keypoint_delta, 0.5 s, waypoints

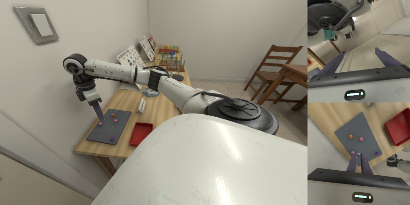R -269 390 369, 0 100 0, 64 0 -77, 16. L -251 196 -269, 0 100 0, -50 0 -87, 128. Base. Head -60 39. Camera 486, 0 63 77, 100 0 0

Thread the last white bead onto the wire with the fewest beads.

R616484537497501490505501512 L501500500499500500499500500 B500500500
